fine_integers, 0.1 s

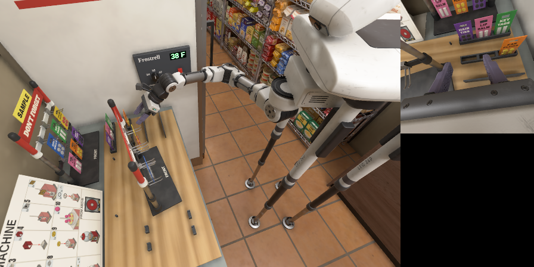R 871 -5 1054, 69 33 -64, 42 -91 -1, 60. Base. Camera 529 583 1683, 5 -62 -78, -100 -6 -1
87063,-462,105388,-26265,-5809,-12195,5971,0,0,0

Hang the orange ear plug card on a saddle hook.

90033,-4837,103780,-26366,-5480,-12386,5971,-12,12,0
